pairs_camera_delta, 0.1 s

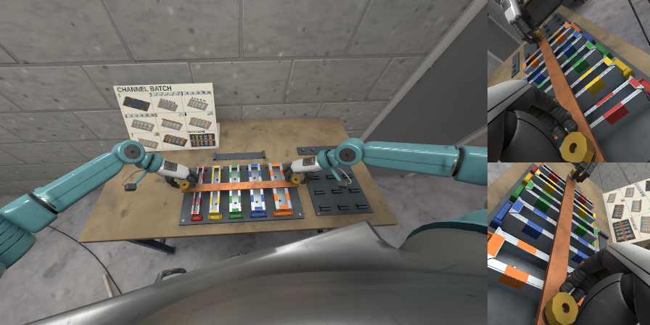R 203 69 636, 1 58 82, -96 -23 17, 39, tips 15 20 124, 21 73 125, 4 74 126. L -224 86 621, -1 58 82, -99 11 -9, 39, tips 15 -20 125, 21 -74 125, 4 -74 126. Base. Head -15 55. Camera 638, 0 -57 -82

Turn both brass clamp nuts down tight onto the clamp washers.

R: position x=-1 y=+1 z=-1 rotation rx=+0.0 ry=-11.1 rz=-15.0 grip=-1 thumb thumb_x=+0 thumb_y=+0 thumb_z=+0 index index_x=+0 index_y=+0 index_z=+0 middle middle_x=+0 middle_y=+0 middle_z=+0 | L: position x=+0 y=+0 z=+1 rotation rx=+0.5 ry=-10.4 rz=-15.7 grip=+1 thumb thumb_x=+0 thumb_y=+1 thumb_z=+0 index index_x=+0 index_y=+0 index_z=+0 middle middle_x=+0 middle_y=+0 middle_z=+0 | base forward=+0 left=+0 turn_left=+0.0
